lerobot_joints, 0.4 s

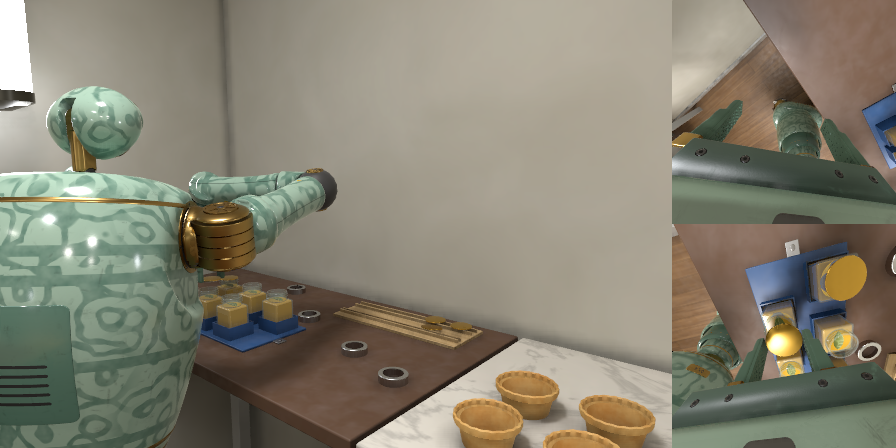R joints 112 30 -94 110 134 -107 63, 444 -97 133, 0 -1 -100, 77 -64 0, 49. L joints 92 48 -65 107 144 -140 113, 481 237 153, 0 -1 -100, 0 -100 1, 110. Torso joints 271. Base. Camera -772 -491 435, 99 7 -14, 6 -100 -2
{"right_j1.pos": 112.3, "right_j2.pos": 30.4, "right_j3.pos": -94.5, "right_j4.pos": 110.5, "right_j5.pos": 134.3, "right_j6.pos": -107.1, "right_j7.pos": 63.1, "right_grip.pos": 45, "left_j1.pos": 91.7, "left_j2.pos": 47.5, "left_j3.pos": -65.1, "left_j4.pos": 107.4, "left_j5.pos": 144.0, "left_j6.pos": -140.2, "left_j7.pos": 112.7, "left_grip.pos": 100, "t1.pos": 270.9, "forward.pos": 0.0, "left.pos": 0.0, "turn_left.pos": 0.0}

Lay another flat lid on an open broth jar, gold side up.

{"right_j1.pos": 110.9, "right_j2.pos": 29.6, "right_j3.pos": -94.6, "right_j4.pos": 110.5, "right_j5.pos": 132.3, "right_j6.pos": -105.8, "right_j7.pos": 63.3, "right_grip.pos": 44, "left_j1.pos": 91.6, "left_j2.pos": 47.6, "left_j3.pos": -65.1, "left_j4.pos": 107.4, "left_j5.pos": 144.0, "left_j6.pos": -140.2, "left_j7.pos": 112.7, "left_grip.pos": 100, "t1.pos": 270.9, "forward.pos": 0.0, "left.pos": -0.1, "turn_left.pos": 0.0}
